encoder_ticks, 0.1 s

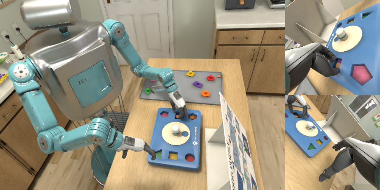R joints 47 13 -31 90 41 -84 -8, 542 -74 162, 0 0 -100, 70 71 0, 96, tips 15 -12 123, 21 106 124, 4 106 125. L joints 6 18 -2 114 17 -79 5, 449 273 47, 0 0 -100, -100 8 0, 31, tips 14 -23 124, 24 -68 126, 7 -69 125. Torso joints 402. Base. Camera 931 -263 883, -60 41 -68, 66 74 -14
2588,2191,1697,3072,2511,1088,1953,96,15,-12,123,21,106,124,4,106,125,2121,2250,2027,3350,2239,1155,2102,31,14,-23,124,24,-68,126,7,-69,125,402,0,0,2048

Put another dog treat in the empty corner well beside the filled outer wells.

2588,2191,1697,3072,2511,1088,1953,96,15,-12,123,21,106,124,4,106,125,2121,2250,2027,3350,2239,1155,2102,33,15,-23,125,23,-71,125,7,-71,125,402,0,0,2048
